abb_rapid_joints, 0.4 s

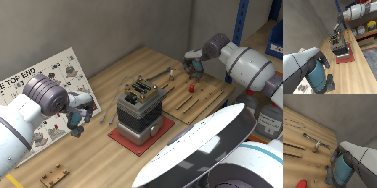R joints 43 75 6 92 65 -67 15, 698 -719 848, 1 -1 -100, 97 -25 1, 11, tips 24 36 133, 26 81 136, 8 54 92. L joints 133 39 -76 119 91 -69 23, 617 -43 1047, 1 0 -100, -49 87 0, 12, tips 24 -35 134, 26 -81 136, 9 -54 93. Torso joints 289. Base. Camera -30 322 1786, 55 -53 -65, -70 -71 -1
T_ROB_R: MoveAbsJ [42.8,74.6,6.0,91.7,64.6,-67.1,15.4], vmax, fine, tool0;
T_ROB_R: g_MoveTo 11.1;
T_ROB_R: Set_thumb [23.9,35.9,133.2];
T_ROB_R: Set_index [25.8,80.8,135.7];
T_ROB_R: Set_middle [8.4,54.0,92.4];
T_ROB_L: MoveAbsJ [133.3,39.0,-75.6,118.9,90.6,-69.4,22.6], vmax, fine, tool0;
T_ROB_L: g_MoveTo 12.0;
T_ROB_L: Set_thumb [24.2,-35.1,133.7];
T_ROB_L: Set_index [25.9,-81.1,135.8];
T_ROB_L: Set_middle [8.7,-54.0,92.9];
Set_torso [288.6];
Set_base [0.0,0.0,0.0];

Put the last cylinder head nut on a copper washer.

T_ROB_R: MoveAbsJ [41.7,74.4,5.0,93.4,60.1,-67.1,23.4], vmax, fine, tool0;
T_ROB_R: Set_thumb [24.0,35.5,133.2];
T_ROB_R: Set_middle [8.4,54.1,92.2];
T_ROB_L: Set_thumb [24.3,-34.4,133.8];
T_ROB_L: Set_index [26.0,-81.1,135.8];
T_ROB_L: Set_middle [8.7,-54.0,93.1];
Set_base [0.0,-0.1,0.0];
